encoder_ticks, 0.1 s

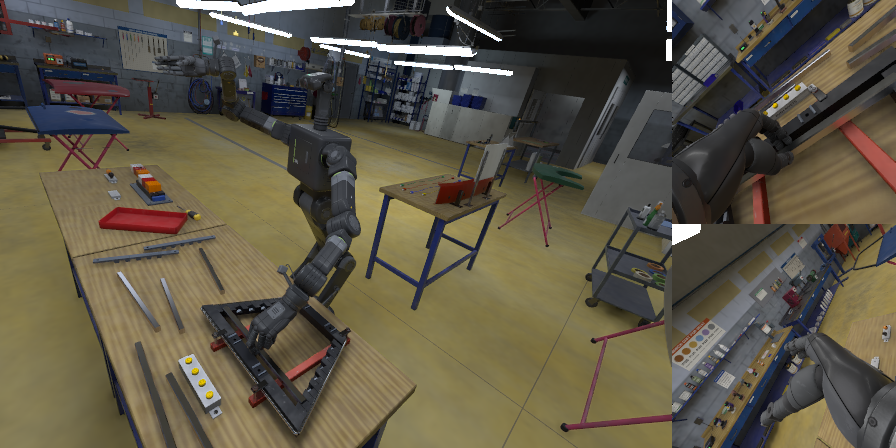R joints 106 48 -59 104 -142 84 -42, 554 -241 1531, 87 47 -11, 47 -88 -1, 96, tips 15 -12 123, 21 106 124, 4 106 125, -13 107 122, -28 104 102. L joints 35 50 -2 40 67 -50 -38, 517 660 904, 13 0 -99, -98 -13 -13, 10, tips 15 -39 124, 22 -65 127, 4 -64 126, -10 -40 66, -21 -39 60. Torso joints 392. Base. Camera 786 1231 1587, -56 -71 -43, -82 56 15
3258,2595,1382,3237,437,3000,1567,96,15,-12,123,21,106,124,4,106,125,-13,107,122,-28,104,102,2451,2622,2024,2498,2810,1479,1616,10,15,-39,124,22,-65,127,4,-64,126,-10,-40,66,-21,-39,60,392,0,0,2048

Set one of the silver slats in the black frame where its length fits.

3258,2595,1382,3237,437,3000,1567,96,15,-12,123,21,106,124,4,106,125,-13,107,122,-28,104,102,2451,2622,2024,2500,2810,1479,1617,8,16,-40,124,22,-64,127,4,-63,126,-10,-40,66,-21,-39,60,392,0,0,2048
